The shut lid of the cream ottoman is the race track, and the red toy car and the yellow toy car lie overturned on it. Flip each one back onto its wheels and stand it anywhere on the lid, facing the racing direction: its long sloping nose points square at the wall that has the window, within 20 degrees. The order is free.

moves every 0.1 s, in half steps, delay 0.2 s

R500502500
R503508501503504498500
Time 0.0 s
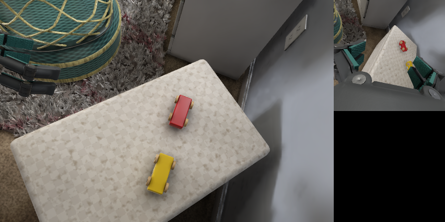C565 R456604318574559532560464428112e327489309

R507516500507512496500
R517528497509518492500
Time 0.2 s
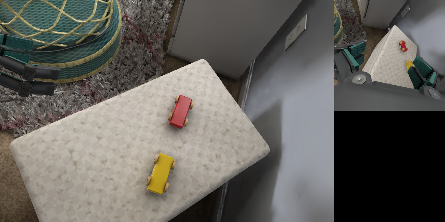C565 R457605318575558531557465426112e327490309

R527536490511522491500
R534542486512524490500
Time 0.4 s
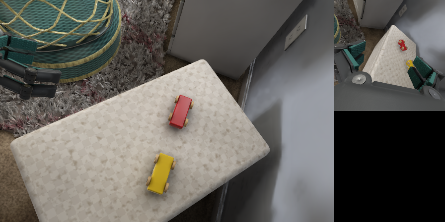C565 R459608318579555527551466421112e323498308

R539542483511522491500
R542538476507522493500
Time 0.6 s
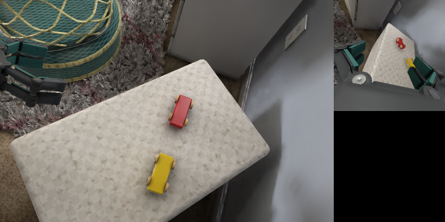C565 R462612317582552524545468416112e321509306

R547536473507522493500
R551536468507524493500
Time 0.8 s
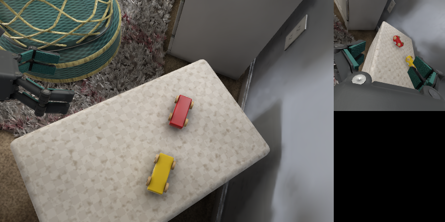C565 R468617313586549518535470411112e320519305

R554536461507526496500
R561534459508528497500
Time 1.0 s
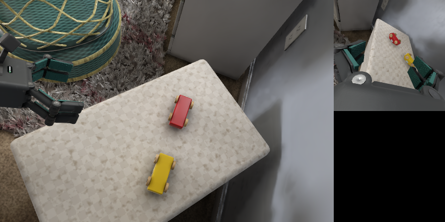C565 R472620311587547513529472409112e320530304

R572532452508530502500
R578532444509532506500
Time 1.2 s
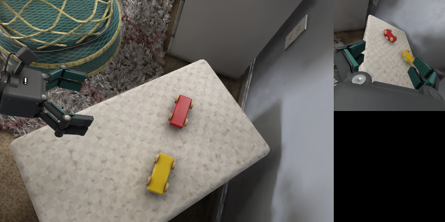C565 R478623306589546506520475405112e322541304

R580528443510532508500
R575522443512534511500e565542487
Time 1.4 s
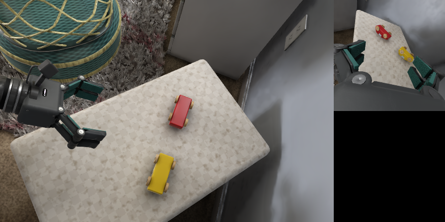C565 R489628299587549496507480402112e328550303

R570516446511534514500e572516483
R565512449513532518500e577494480
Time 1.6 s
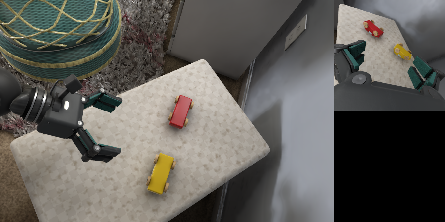C565 R495629294585552490498484401112e335555302

R558506454516530518500
R548506463516526518500
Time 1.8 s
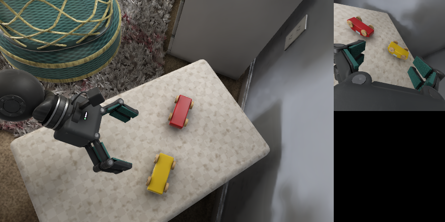C565 R503631287578560482485490402112e344556300

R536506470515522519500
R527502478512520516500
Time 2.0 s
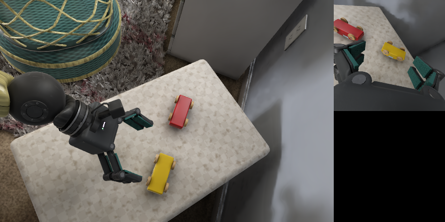C565 R508632283572566479477495403112e352553298

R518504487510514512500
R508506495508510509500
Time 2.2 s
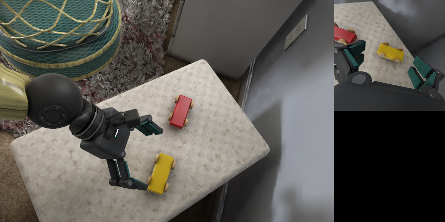C565 R510631281568570478472497404112e359550296

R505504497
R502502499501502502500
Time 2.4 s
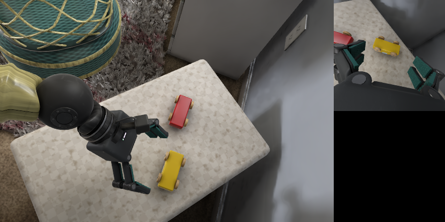C565 R511632281564573478468500405112e362549296

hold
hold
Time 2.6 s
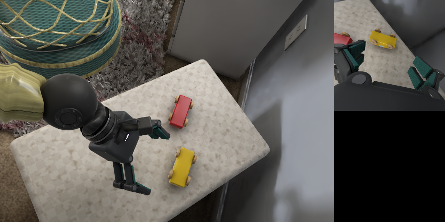C565 R511632280564574478467500406112e362548296

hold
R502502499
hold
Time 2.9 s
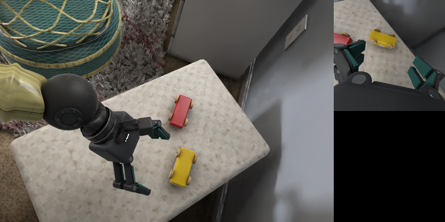C565 R511632280564574478467500406112e362548296

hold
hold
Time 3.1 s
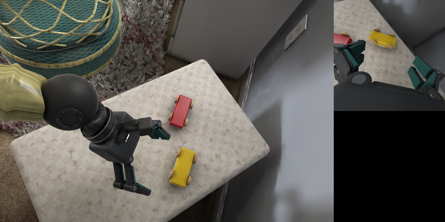C565 R511632280564574478467500406112e363548296

R515492509
R531486519
R543490520
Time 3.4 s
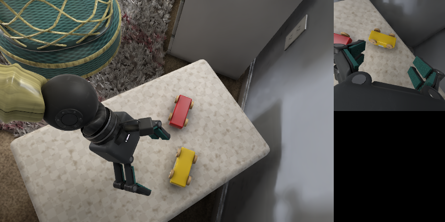C565 R512632280564574478467500406112e363548296

R546502516500502500500
R544520506
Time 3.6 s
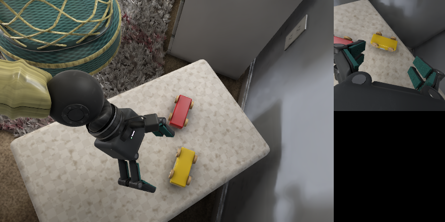C565 R517630283564574478467500406112e368548296

R537534495
R535542492
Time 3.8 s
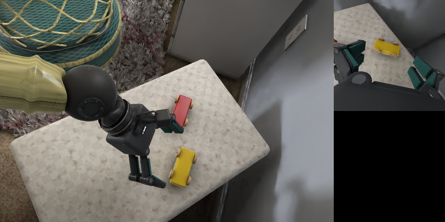C565 R521631284564574477467500406112e373549296

R531544490e532522506
R527540490
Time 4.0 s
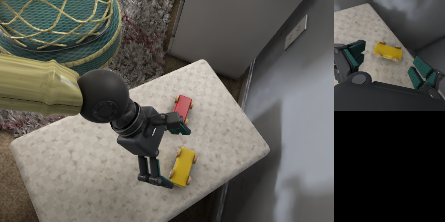C565 R525635283563574477466500406112e377552296

R522532491
R516524495
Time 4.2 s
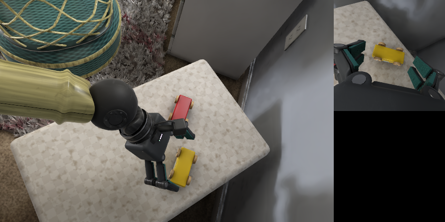C565 R528640282563574477466500406112e381555297

R510516496
R504508500
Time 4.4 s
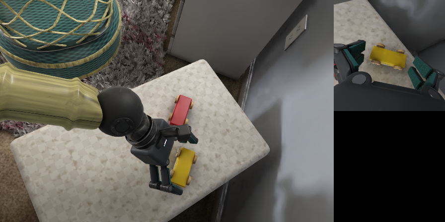C565 R531643281564574477467500406112e383557298

hold
hold
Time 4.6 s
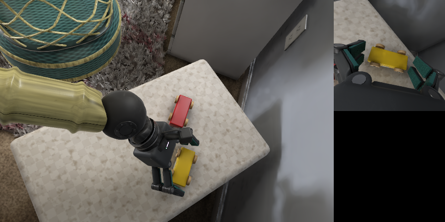C565 R531644281564574477466500406112e384558298

R500500500500500500466
hold
